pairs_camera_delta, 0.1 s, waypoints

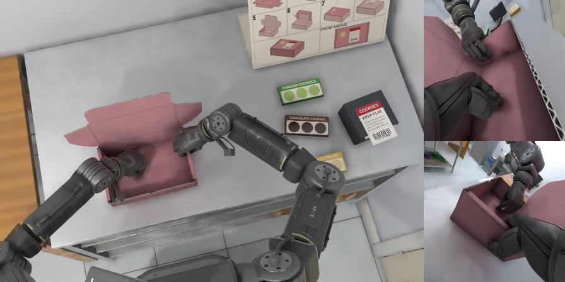R -63 30 1423, -5 30 95, -97 22 -12, 4, tips 13 36 102, 18 52 104, 4 53 103, -10 54 101, -23 53 92. L -206 85 1426, 1 29 96, -76 62 -18, 0, tips 12 -40 97, 20 -38 104, 3 -38 103, -10 -42 102, -23 -43 92. Base. Camera 1402, 0 -29 -96

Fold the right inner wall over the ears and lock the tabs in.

R: position x=-2 y=+0 z=-1 rotation rx=-1.4 ry=-5.0 rz=+1.3 grip=-3 thumb thumb_x=+4 thumb_y=+28 thumb_z=-18 index index_x=-1 index_y=-14 index_z=-6 middle middle_x=+0 middle_y=-6 middle_z=-2 ring ring_x=+1 ring_y=-2 ring_z=-1 little little_x=+1 little_y=-3 little_z=-1 | L: position x=-1 y=+2 z=+6 rotation rx=-0.2 ry=-0.1 rz=+0.9 thumb thumb_x=-4 thumb_y=+4 thumb_z=+1 index index_x=+3 index_y=-7 index_z=+2 middle middle_x=-1 middle_y=-3 middle_z=+2 little little_x=+0 little_y=+0 little_z=+0 | base forward=+0 left=+1 turn_left=+0.0
